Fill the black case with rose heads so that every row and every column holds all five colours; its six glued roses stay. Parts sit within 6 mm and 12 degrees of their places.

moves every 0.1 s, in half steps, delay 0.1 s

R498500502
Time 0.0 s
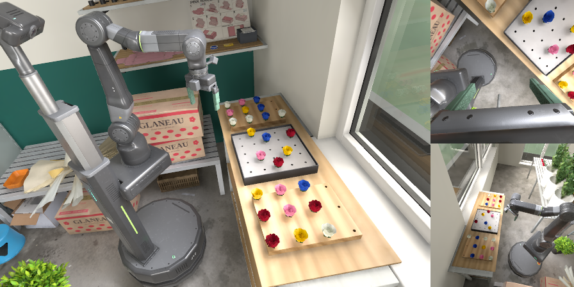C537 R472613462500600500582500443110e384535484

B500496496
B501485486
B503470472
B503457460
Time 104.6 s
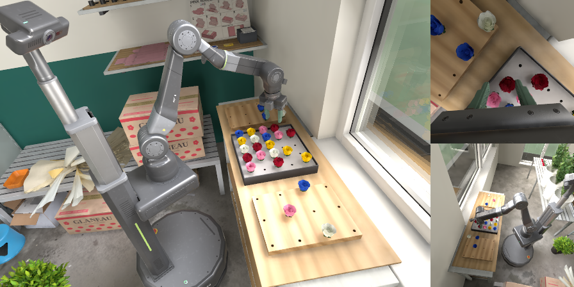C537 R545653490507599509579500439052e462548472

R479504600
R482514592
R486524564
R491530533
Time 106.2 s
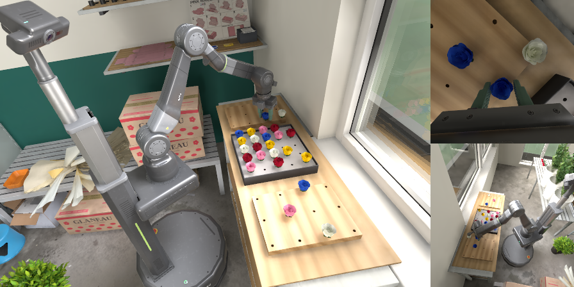C537 R541670516508599509579499438045e467555486

hold
R500498498502500500497
hold
hold
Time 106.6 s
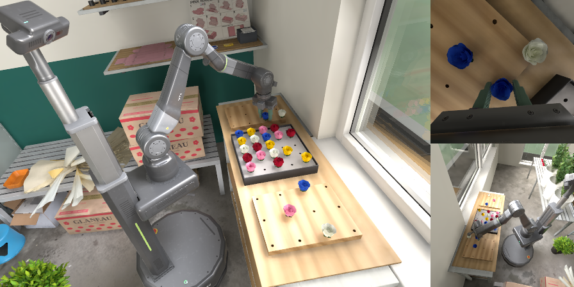C537 R541670516508599510579500438041e467555486

R498472500500500500497
R498444498
R503422486
R509412467500500500497
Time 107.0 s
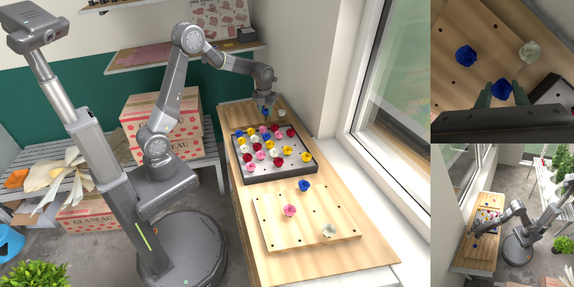C537 R541662515508599510579500439038e464553485

R519424440
R526446417
R533466403
R535482396498500500497
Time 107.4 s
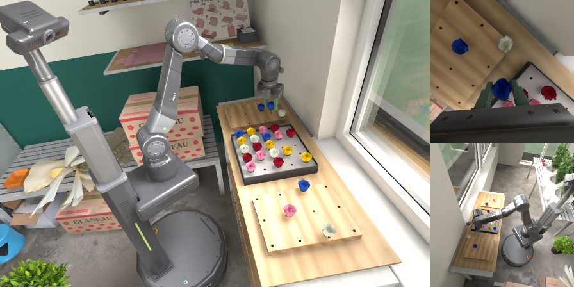C537 R546647501508599510579500439037e460548476

R535492396498500500496
R535498396500500500508
R532500395
R532498395498500498508
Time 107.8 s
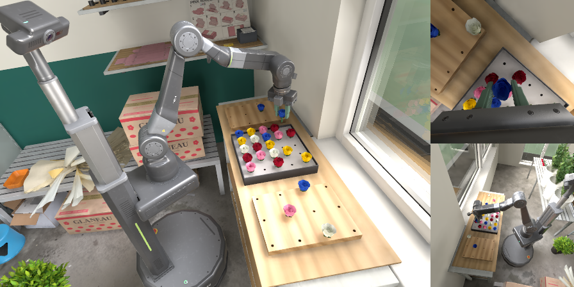C537 R554646478507599510579500439035e465549468

R533498397
R533502399500500500500
R531518405
R528532417
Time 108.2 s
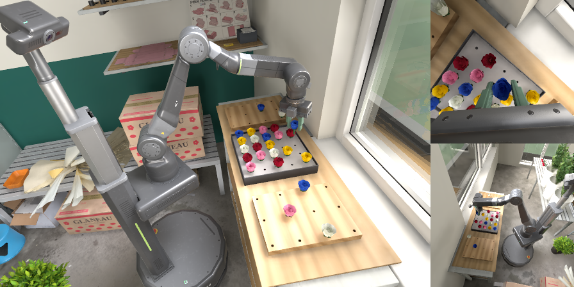C537 R562647455507599510579500439035e471552459

R515542446
R506540473
R499524492
hold
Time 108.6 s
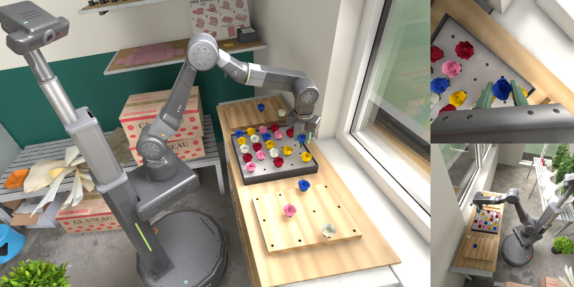C537 R565655444507599510579500439034e478557454

hold
hold
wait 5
R496520502
R496540502
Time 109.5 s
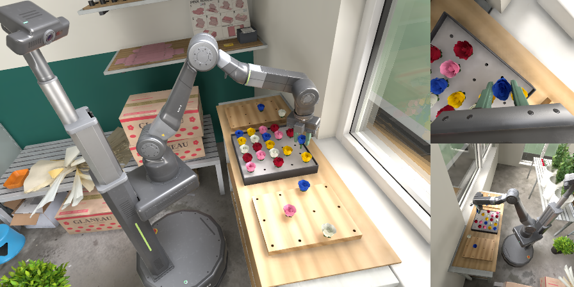C537 R566656444507599510579500439034e480557454

R498542500
R498534500
R496526500
R496518500500500498518
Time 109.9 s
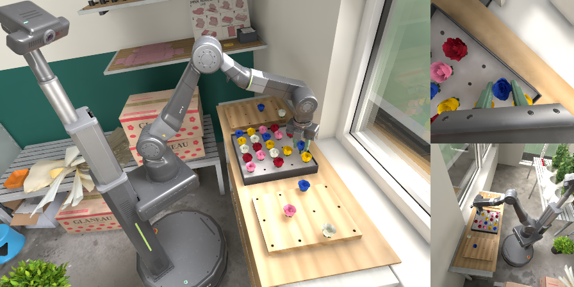C537 R566664444507599510579500439034e482560454

hold
hold
R498498500
hold
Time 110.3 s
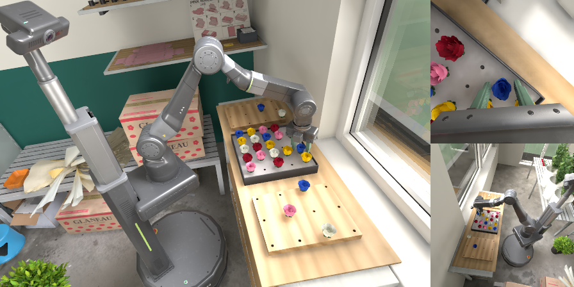C537 R565667444508599510579500439052e483560454

hold
hold
R496492500
R496464500
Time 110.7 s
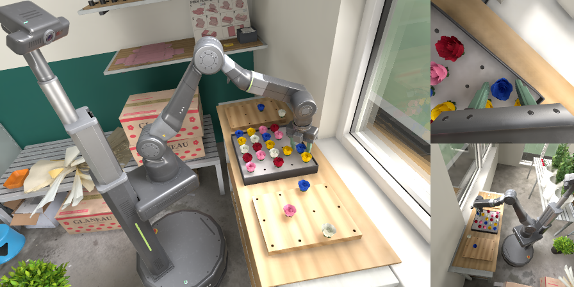C537 R566667444508599510579500439052e483560454

R498436496
R497428472
R495438442
R494462414
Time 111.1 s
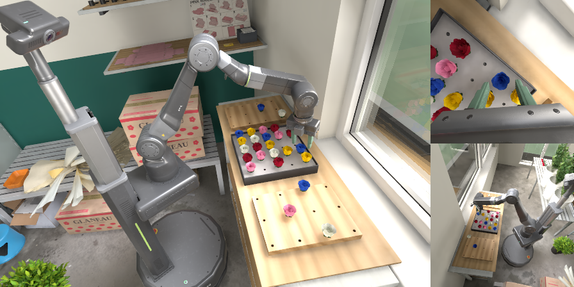C537 R565656442508599509579499439052e479557453

R495482400
R494494394
R492496394
R492496394
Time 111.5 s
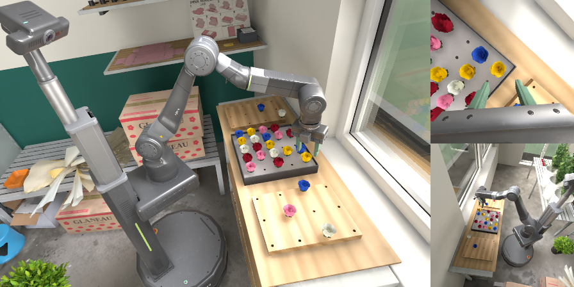C537 R565651421508599510579500439052e479557443

R492498394
R492498394
R492498394
R494498394
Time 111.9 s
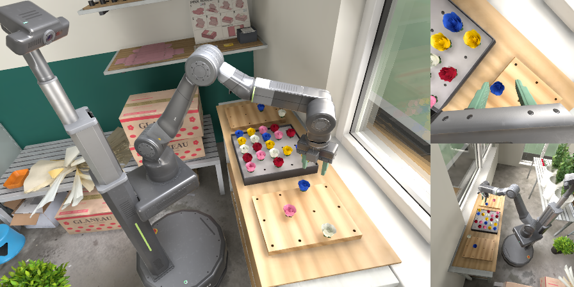C537 R563651397508599510579500439052e481561432

R494498394
R492498394
R492500396
R495508400
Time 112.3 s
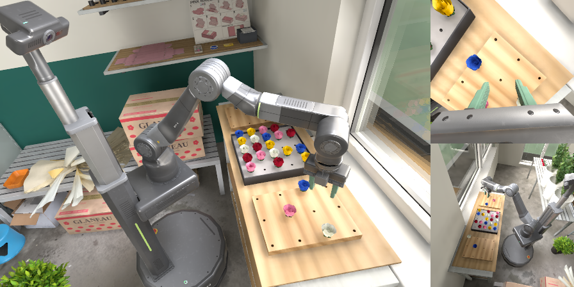C537 R562651373508599510579500439052e484568420

R496516410
R496524436
R495528464498500500500
R497518486
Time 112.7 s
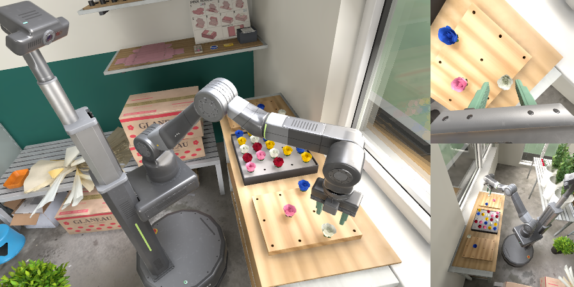C537 R562654354508599510579500439052e487579408

hold
hold
hold
R498524500500500500497
